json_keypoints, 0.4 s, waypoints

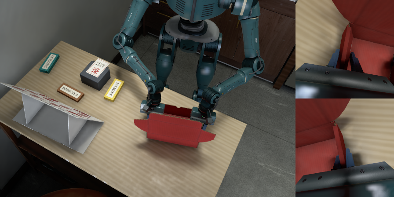R 578 -93 23, 48 1 -88, 1 -100 0, 9. L 564 136 36, 41 -9 -91, 1 -99 10, 33. Base. Camera 1303 65 1314, -56 -13 -82, -25 97 1
{"right": {"points": [520.3, -94.1, 127.8, 577.8, -78.9, 22.6, 578.2, -107.8, 22.6]}, "left": {"points": [514.5, 146.8, 145.3, 564.1, 109.8, 39.1, 563.7, 162.5, 33.8]}, "base": [0.0, 0.0, 0.000]}

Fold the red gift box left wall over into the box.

{"right": {"points": [518.2, -94.5, 116.3, 577.9, -85.3, 12.1, 578.1, -105.6, 12.4]}, "left": {"points": [512.0, 157.1, 135.6, 572.7, 133.7, 34.2, 573.1, 153.6, 31.8]}}
